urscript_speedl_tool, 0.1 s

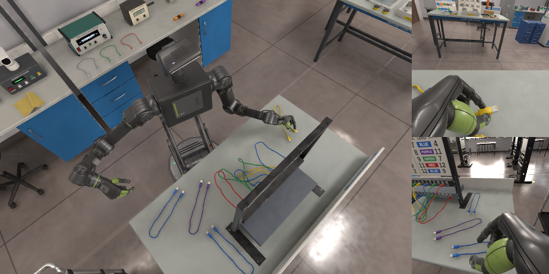R -420 1037 341, 51 77 38, 60 1 -80, 14, tips 14 26 125, 15 67 126, 6 43 74, -10 40 66, -21 39 59. L 471 1249 749, 53 76 -39, -59 0 -80, 2, tips 17 -35 124, 16 -58 125, 6 -45 63, -10 -43 56, -22 -42 51. Base. Camera 1322, -5 87 49, 100 6 0

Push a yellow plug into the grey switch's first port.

speedl(in_tool([0.000, 0.000, 0.000, 0.00, 0.00, 0.00]), a=5) # right
rq_move(217) # right
set_thumb([0.000, 0.000, 0.000]) # right
set_index([0.000, 0.000, 0.000]) # right
set_middle([0.000, 0.000, 0.000]) # right
set_ring([0.000, 0.000, 0.000]) # right
set_little([0.000, 0.000, 0.000]) # right
speedl(in_tool([-0.006, -0.042, -0.011, 0.44, -0.02, -0.56]), a=5) # left
rq_move(255) # left
set_thumb([0.000, 0.000, 0.000]) # left
set_index([0.000, 0.000, 0.000]) # left
set_middle([0.000, 0.000, 0.000]) # left
set_ring([0.000, 0.000, 0.000]) # left
set_little([0.000, 0.000, 0.000]) # left
set_base([0.000, 0.000, 0.00])
